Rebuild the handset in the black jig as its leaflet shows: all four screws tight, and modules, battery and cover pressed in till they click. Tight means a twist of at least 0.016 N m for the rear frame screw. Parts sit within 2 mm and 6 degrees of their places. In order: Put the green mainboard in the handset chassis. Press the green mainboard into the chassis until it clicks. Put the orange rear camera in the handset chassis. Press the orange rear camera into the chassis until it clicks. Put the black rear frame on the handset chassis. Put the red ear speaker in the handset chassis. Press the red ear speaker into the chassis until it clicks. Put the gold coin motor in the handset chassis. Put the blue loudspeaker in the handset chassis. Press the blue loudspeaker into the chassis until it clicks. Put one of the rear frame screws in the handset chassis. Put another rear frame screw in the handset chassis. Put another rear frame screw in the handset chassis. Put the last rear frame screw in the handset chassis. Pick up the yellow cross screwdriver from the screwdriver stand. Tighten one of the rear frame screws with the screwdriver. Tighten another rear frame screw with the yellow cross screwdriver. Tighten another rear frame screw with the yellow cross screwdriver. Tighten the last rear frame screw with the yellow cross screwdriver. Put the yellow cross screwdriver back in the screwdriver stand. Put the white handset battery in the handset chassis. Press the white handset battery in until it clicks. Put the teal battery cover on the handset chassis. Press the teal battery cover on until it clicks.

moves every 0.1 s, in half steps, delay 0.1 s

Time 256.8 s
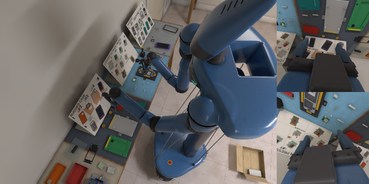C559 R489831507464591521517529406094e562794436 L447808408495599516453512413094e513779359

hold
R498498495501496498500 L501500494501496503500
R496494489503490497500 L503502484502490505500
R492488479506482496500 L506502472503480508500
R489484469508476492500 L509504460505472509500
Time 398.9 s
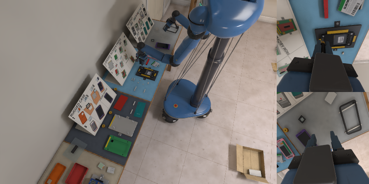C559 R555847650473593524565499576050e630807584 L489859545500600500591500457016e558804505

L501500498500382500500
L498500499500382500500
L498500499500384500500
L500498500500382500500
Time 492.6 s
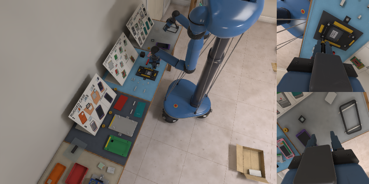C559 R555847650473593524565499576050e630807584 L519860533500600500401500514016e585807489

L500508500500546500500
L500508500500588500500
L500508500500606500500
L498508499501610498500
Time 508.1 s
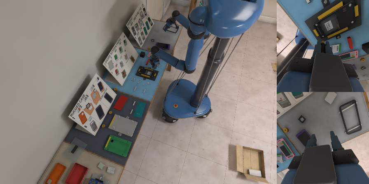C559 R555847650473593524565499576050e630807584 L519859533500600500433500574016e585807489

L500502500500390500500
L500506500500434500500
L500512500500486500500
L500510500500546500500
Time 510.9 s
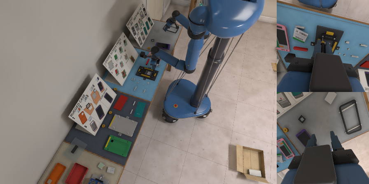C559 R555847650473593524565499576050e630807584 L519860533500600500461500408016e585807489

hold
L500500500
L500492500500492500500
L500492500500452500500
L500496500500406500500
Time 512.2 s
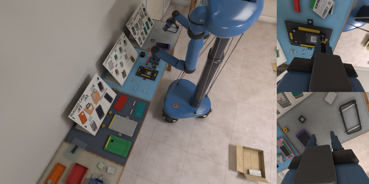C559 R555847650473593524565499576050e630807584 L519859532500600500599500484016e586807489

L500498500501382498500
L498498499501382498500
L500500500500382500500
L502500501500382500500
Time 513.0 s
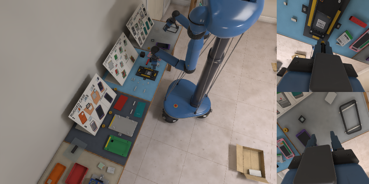C559 R555847650473593524565499576050e630807584 L519859533500600500494500600016e585807489

L500498500500382500500
L499500502500382500500
L499500502500382500500
L500500500500390500500
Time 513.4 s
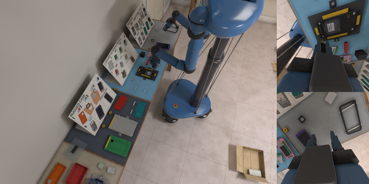C559 R555847650473593524565499576050e630807584 L519859533500600500425500566016e585807489

L500506500500432500500
L500514500500484500500
L500510500500546500500
L500506500500594500500
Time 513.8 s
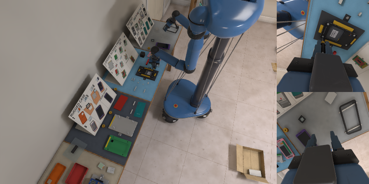C559 R555847650473593524565499576050e630807584 L519860533500600500403500526016e585807490

L500506500500616500500
L500506500500620500500
L501506498502620501500
L501506498502620501500
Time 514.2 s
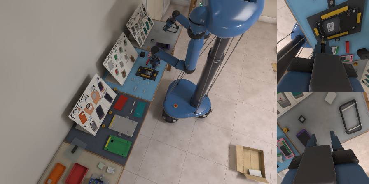C559 R555847650473593524565499576050e630807584 L519860533500600500456500590016e586807489

L500506500500620500500
L499506497500620500500
L498506499500622500500
L498506499500620500500
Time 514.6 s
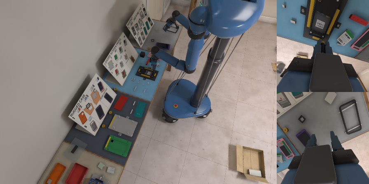C559 R556847650473593524565499576050e630807584 L519860532500600501543499590016e586807489

L498506499500620500500
L498506499500620500500
L500506500499620502500
L500506500499620502500
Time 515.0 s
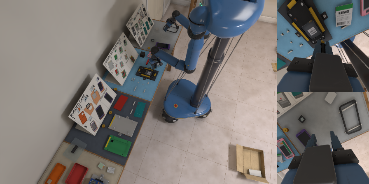C559 R556847650473593524565499576050e630807584 L519860532501600500597499523016e585807489

L500506500500620500500
L500506500500620500500
L500506500500620500500
L500506500500620500500
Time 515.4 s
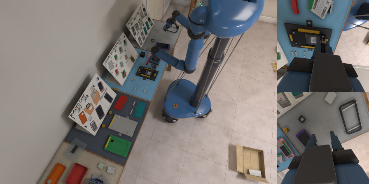C559 R555847650473593524565499576050e630807584 L519860533500600500585500448016e585807489

L500506500500620500500
L500506500500622500500
L498506499501622498500
L498506499501612498500
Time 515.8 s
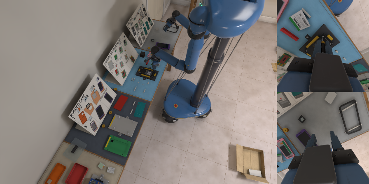C559 R555847650473593524565499576050e630807584 L519860533500600500500500400016e585807490

L500506500500570500500
hold
L500506500500506500500
hold
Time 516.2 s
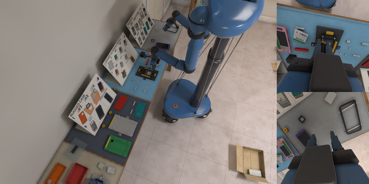C559 R555847650473593524565499576050e630807584 L518860533500600500460500408016e585808490

hold
L500500500
L501492498502492501500
L501492498502450501500
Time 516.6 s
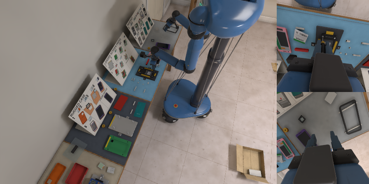C559 R555847650473593524565499576050e630807584 L518860533500600500460500408016e585808490

L501496498500406500500
L500498500498388499500
L500498500498384499500
L500500500500382500500
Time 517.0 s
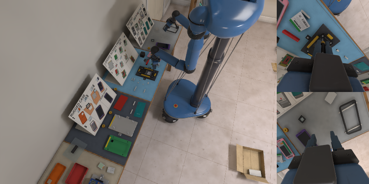C559 R555847650473593524565499576050e630807584 L519859532500600500539500408016e585808490

L500500500500382500500
L501500498500382500500
L501500498500382500500
L502500501500382500500
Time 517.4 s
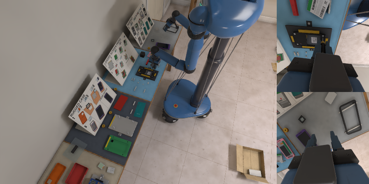C559 R555847650473593524565499576050e630807584 L519859532500600500596500473016e586807489

L502500501500382500500
L502500501500382500500
L500498500500384500500
L500498500500382500500
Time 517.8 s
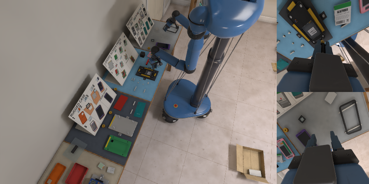C559 R555847650473593524565499576050e630807584 L519859532500600500581500558016e586807489

L500500500500382500500
L500500500501382498500
L499500502501382498500
L500500500500382500500
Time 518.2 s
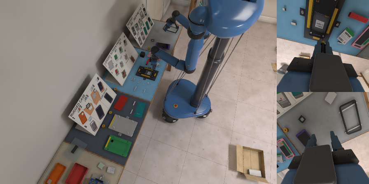C559 R555847650473593524565499576050e630807584 L519859533501600500505500600016e585807489

L500500500500382500500
L500498500500382500500
L500498500500382500500
L500500500500382500500
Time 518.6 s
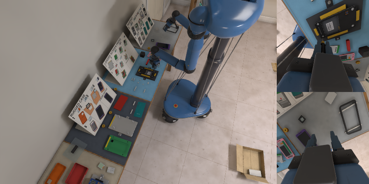C559 R555847650473593524565499576050e630807584 L519859533500600500425500566016e585807489

L500502500500392500500
L500506500500432500500
L500512500500484500500
L500510500500546500500
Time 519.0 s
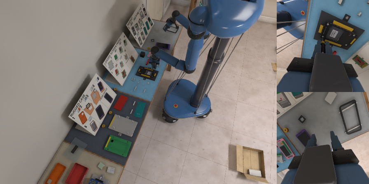C559 R555847650473593524565499576050e630807584 L519860533500600500402500520016e585807489

L500508500499594502500
L500506500499616502500
L500506500500620500500
L501506498500620500500
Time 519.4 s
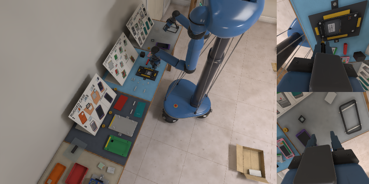C559 R556847650473593524565499576050e630807584 L519860533500600500446500584016e586807489

L501506498500620500500
L501506498500620500500
L499506497500620500500
L498506499500620500500
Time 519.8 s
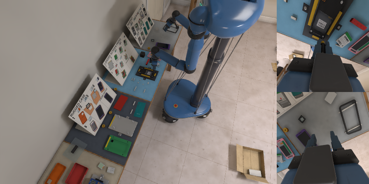C559 R556847650473593524565499576050e630807584 L519860532500600501532499595016e586807489

L500506500498620499500
L498506499500620500500
L500506500500620500500
L500506500500620500500
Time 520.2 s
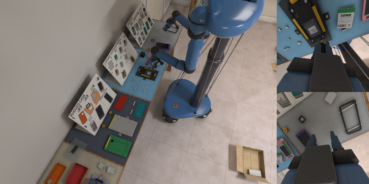C559 R555847650473593524565499576050e630807584 L519860532500600500594500534016e585807489

L500506500500620500500
L500506500500622500500
L500506500500622500500
L500506500500620500500
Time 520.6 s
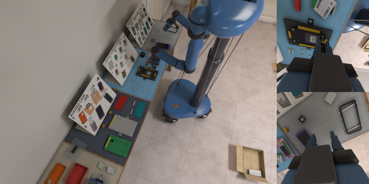C559 R555847650473593524565499576050e630807584 L519860533500600500585500447016e585807489

L500506500500620500500
L500506500500620500500
L500506500500620500500
L500506500500622500500
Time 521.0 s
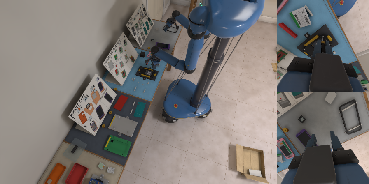C559 R555847650473593524565499576050e630807584 L519860533500600500523500403016e585807489

L500506500500614500500
L500506500501572498500
hold
L500508500500506500500
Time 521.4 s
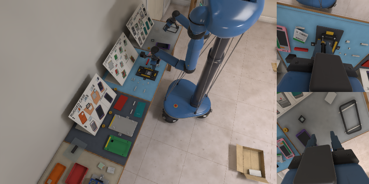C559 R555847650473593524565499576050e630807584 L518860533500600500460500408016e585807490

hold
hold
L500500500
L500494500500494500500
